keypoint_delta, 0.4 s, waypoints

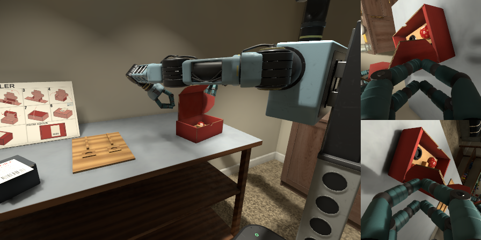R 178 207 1112, -27 69 -67, -20 -72 -66, 0, tips 19 -6 131, 19 7 131, -19 5 131, -19 -7 131. L -42 212 912, 71 67 22, -63 75 -21, 0, tips 18 7 130, 19 -6 130, -19 -8 130, -19 5 130. Base. Camera 385, 1 30 95, 100 -2 0

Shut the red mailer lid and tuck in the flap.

R501507500497498499496497500t500503499i500496498m500496497r500505498 L500500499501499501501499501t500498500i500504499m500503499r500496499 B500500500
